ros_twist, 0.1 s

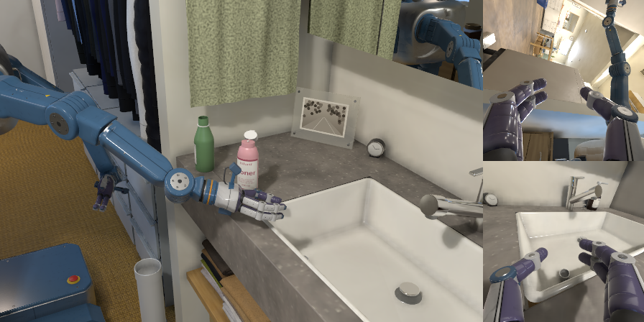R 654 -832 890, 86 -47 -22, -44 -88 18, 47, tips 0 -33 145, 12 32 147, -12 31 147. L 360 -158 631, -37 -91 18, 31 6 95, 51, tips 0 34 145, 12 -33 146, -12 -33 147. Camera 134 -1638 1495, 42 79 -45, 88 -47 0

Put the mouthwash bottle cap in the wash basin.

right_twist: {linear: {x: -0.085, y: -0.014, z: 0.130}, angular: {x: -0.26, y: -0.79, z: 0.09}}
right_gripper: {position: 0.048}
right_thumb: {thumb_x: 0.000, thumb_y: 0.000, thumb_z: 0.000}
right_index: {index_x: 0.000, index_y: 0.000, index_z: 0.000}
right_middle: {middle_x: 0.000, middle_y: 0.000, middle_z: 0.000}
left_twist: {linear: {x: 0.000, y: 0.000, z: 0.000}, angular: {x: 0.00, y: 0.00, z: 0.00}}
left_gripper: {position: 0.050}
left_thumb: {thumb_x: 0.000, thumb_y: 0.000, thumb_z: 0.000}
left_index: {index_x: 0.000, index_y: 0.000, index_z: 0.000}
left_middle: {middle_x: 0.000, middle_y: 0.000, middle_z: 0.000}
